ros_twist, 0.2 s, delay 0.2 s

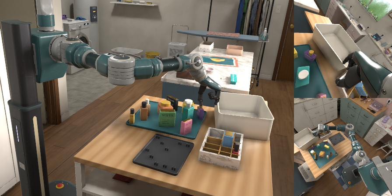R 386 -692 147, 1 -1 -100, 75 -66 2, 36, tips 15 11 124, 15 82 125, 6 43 74, -10 40 66, -21 39 60. Base. Camera -724 -1141 618, 76 54 -37, 59 -80 4

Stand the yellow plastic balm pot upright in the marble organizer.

twist: {linear: {x: 0.169, y: 0.202, z: -0.023}, angular: {x: -0.02, y: 0.00, z: 0.82}}
gripper: {position: 0.036}
thumb: {thumb_x: 0.000, thumb_y: 0.000, thumb_z: 0.000}
index: {index_x: 0.000, index_y: 0.000, index_z: 0.000}
middle: {middle_x: 0.000, middle_y: 0.000, middle_z: 0.000}
ring: {ring_x: 0.000, ring_y: 0.000, ring_z: 0.000}
little: {little_x: 0.000, little_y: 0.000, little_z: 0.000}
cmd_vel: {linear: {x: 0.000, y: 0.000}, angular: {z: 0.00}}
